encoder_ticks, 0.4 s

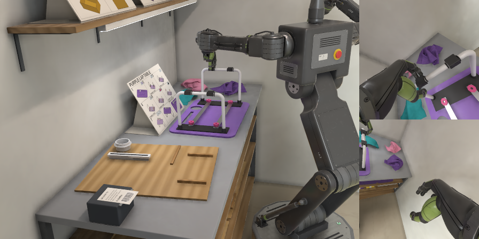R joints 52 79 -7 129 -94 104 -139, 353 -345 410, -1 0 -100, 100 -1 -1, 54, tips 15 11 124, 24 79 125, 6 83 125, -10 40 66, -21 39 60. L joints 91 27 -96 57 106 -50 -21, 661 132 224, 0 0 -100, -70 72 0, 37, tips 15 -21 124, 25 -73 125, 6 -73 125, -10 -43 57, -22 -42 51. Torso joints 463. Base. Camera -1170 1258 742, 84 -41 -36, -46 -89 -5
2639,2942,1969,3518,984,3229,469,54,15,11,124,24,79,125,6,83,125,-10,40,66,-21,39,60,3080,2357,953,2695,3260,1480,1806,37,15,-21,124,25,-73,125,6,-73,125,-10,-43,57,-22,-42,51,463,0,0,2048

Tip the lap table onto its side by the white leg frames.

2639,2941,1968,3517,983,3228,468,37,15,20,124,24,71,125,6,72,125,-10,40,67,-21,39,60,3124,2357,972,2675,3292,1413,1814,39,15,-20,124,24,-74,125,6,-75,125,-10,-40,65,-21,-40,58,463,0,0,2048
